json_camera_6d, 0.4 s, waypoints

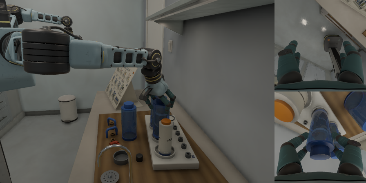R 96 58 710, 27 76 59, -77 -20 60, 54, tips 19 -35 130, 19 35 131, -19 35 131, -19 -35 131. L -468 -259 1242, 0 95 32, 67 23 -70, 112, tips 19 66 131, 19 -66 131, -19 -66 131, -19 66 131. Base. Camera 470, 0 -95 -32
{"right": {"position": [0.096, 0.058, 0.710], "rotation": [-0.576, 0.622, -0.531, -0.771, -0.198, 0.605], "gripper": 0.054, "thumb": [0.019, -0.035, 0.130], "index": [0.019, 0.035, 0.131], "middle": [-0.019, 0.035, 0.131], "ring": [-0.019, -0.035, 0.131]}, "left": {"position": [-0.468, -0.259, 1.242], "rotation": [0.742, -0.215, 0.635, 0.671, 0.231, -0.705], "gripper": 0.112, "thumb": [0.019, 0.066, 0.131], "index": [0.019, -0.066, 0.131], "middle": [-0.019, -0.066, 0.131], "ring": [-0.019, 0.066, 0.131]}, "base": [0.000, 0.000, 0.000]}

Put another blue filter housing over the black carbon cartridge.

{"right": {"position": [0.100, 0.060, 0.715], "rotation": [-0.577, 0.619, -0.533, -0.771, -0.198, 0.605], "gripper": 0.040, "thumb": [0.019, -0.015, 0.126], "index": [0.021, 0.003, 0.121], "middle": [-0.017, 0.003, 0.121], "ring": [-0.017, -0.005, 0.123]}, "left": {"position": [-0.466, -0.258, 1.243], "rotation": [0.741, -0.215, 0.636, 0.671, 0.231, -0.705], "gripper": 0.112, "thumb": [0.019, 0.066, 0.131], "index": [0.019, -0.066, 0.131], "middle": [-0.019, -0.066, 0.131], "ring": [-0.019, 0.066, 0.131]}, "base": [0.000, 0.000, 0.000]}
